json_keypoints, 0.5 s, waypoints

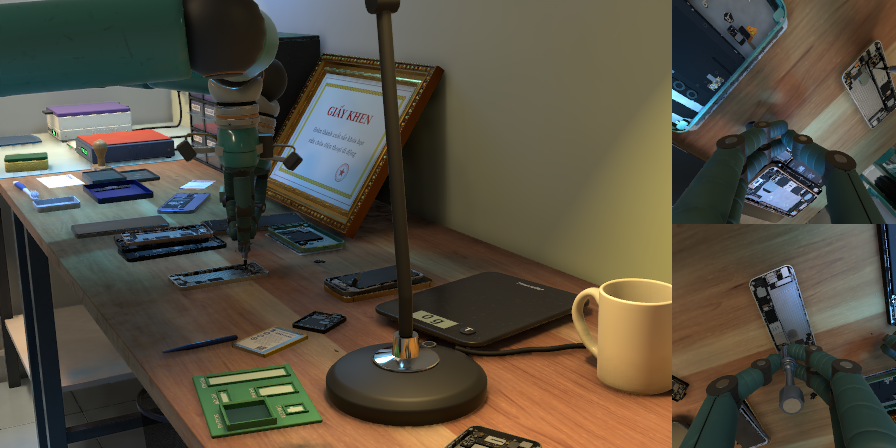R 504 -79 68, 0 0 -100, 29 96 0, 5, tips 0 -10 145, 12 11 146, -12 12 146. L 549 66 34, -28 -12 -95, -70 -65 29, 0, tips 0 6 145, 12 -4 146, -12 -3 146. Base. Camera 71 -1256 391, 43 87 -25, 90 -45 -2
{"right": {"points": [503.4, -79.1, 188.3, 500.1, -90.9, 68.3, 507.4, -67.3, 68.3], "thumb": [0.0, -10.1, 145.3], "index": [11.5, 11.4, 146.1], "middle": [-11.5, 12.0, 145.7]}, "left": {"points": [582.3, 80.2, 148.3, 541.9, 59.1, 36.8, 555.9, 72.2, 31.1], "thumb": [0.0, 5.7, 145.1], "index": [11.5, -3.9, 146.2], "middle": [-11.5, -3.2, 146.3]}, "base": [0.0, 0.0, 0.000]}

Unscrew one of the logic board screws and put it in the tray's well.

{"right": {"points": [503.6, -79.0, 185.1, 501.1, -88.6, 65.1, 507.0, -69.5, 65.2], "thumb": [0.0, 6.0, 137.2], "index": [11.5, -0.6, 141.1], "middle": [-11.5, -2.0, 139.7]}, "left": {"points": [582.4, 80.0, 148.1, 542.0, 58.9, 36.7, 556.0, 72.0, 30.9], "thumb": [0.0, 3.9, 144.4], "index": [11.5, -2.4, 145.4], "middle": [-11.5, -1.6, 145.9]}}
